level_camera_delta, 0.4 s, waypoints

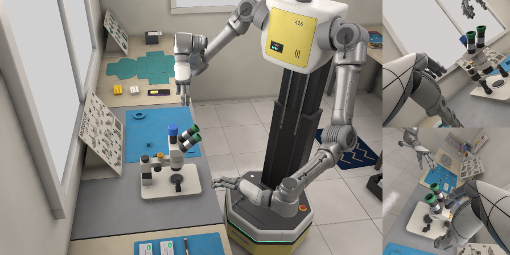R -18 757 1262, 1 100 2, -3 2 -100, 78, tips 11 4 134, 25 98 136, 7 98 135, -11 43 71. L 139 964 892, -69 67 27, 62 74 -25, 104, tips 9 10 133, 25 -112 135, 6 -113 135, -11 -113 131. Base. Camera 1891, 0 59 81, 100 -1 0

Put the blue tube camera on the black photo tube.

done
